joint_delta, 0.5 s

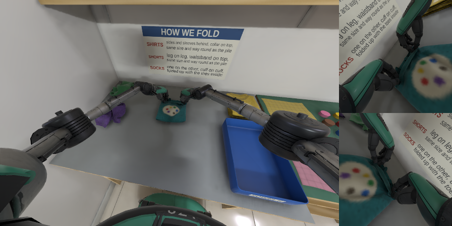R joints 73 11 -85 47 68 -29 6, 676 6 30, 13 8 -99, 82 56 15, 0, tips 16 45 124, 22 58 126, 4 58 126, -12 53 121, -28 54 109. L joints 60 27 -60 57 69 -38 -16, 674 143 29, 12 -7 -99, -83 55 -14, 0, tips 16 -48 123, 20 -62 125, 4 -59 125, -12 -55 122, -27 -57 109. Torso joints 272. Base. Head 9 43. Camera 122 12 544, 65 11 -75, 15 -99 -1

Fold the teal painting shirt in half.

R500499500499500501499535t499474501i498515500m500514500r500519501l500516500 L500499500499500500500535t499528501i501488500m500486501r500484500l499483500 B500500500 E499500
